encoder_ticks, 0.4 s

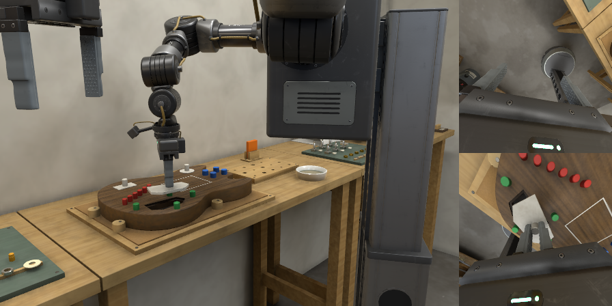R joints 94 10 -113 112 -68 -5 -16, 427 -81 118, 0 0 -100, 45 -89 0, 14. L joints 3 132 5 131 -64 36 140, 322 462 403, 0 0 -100, 0 -100 0, 110. Torso joints 836. Base. Camera 33 863 443, 23 -94 -24, -97 -23 -1
3114,2160,762,3321,1278,1993,1864,14,2079,3551,2109,3537,1315,2453,3644,110,836,0,0,2048

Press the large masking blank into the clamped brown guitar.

3107,2128,754,3291,1287,1995,1737,7,2080,3551,2108,3537,1315,2453,3643,110,836,0,0,2048
